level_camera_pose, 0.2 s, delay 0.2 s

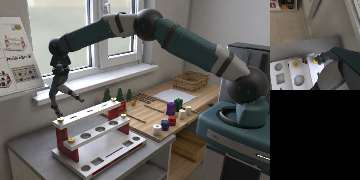R -245 400 858, 59 80 -6, -80 60 9, 96, tips 15 -12 123, 24 106 124, 6 106 125. Base. Camera 1439, 1 35 94, 100 -3 0
R439600464559580494420560509096t500500500i500500500m500500500 B500500500

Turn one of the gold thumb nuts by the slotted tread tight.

R436600473541580543444560443096m500500499
